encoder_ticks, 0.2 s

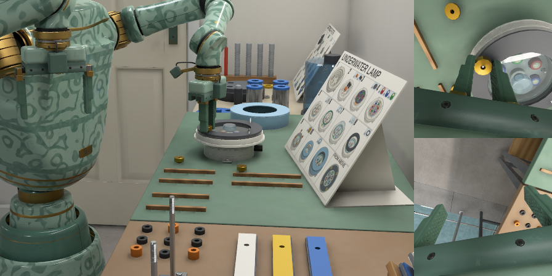R joints 125 83 -84 127 -127 144 -147, 359 -371 1037, -1 0 -100, 67 75 -1, 110. L joints 123 23 -113 105 130 -85 94, 478 78 909, 0 0 -100, 12 99 0, 23. Torso joints 232. Base. Camera 1089 -1315 1319, -39 88 -28, 91 40 0
3468,2995,1092,3493,605,3683,370,110,3445,2309,766,3243,3521,1078,3119,23,232,0,0,2048

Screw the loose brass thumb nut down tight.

3468,2996,1092,3494,605,3683,371,110,3388,2331,836,3246,3504,1009,2806,12,232,0,0,2048
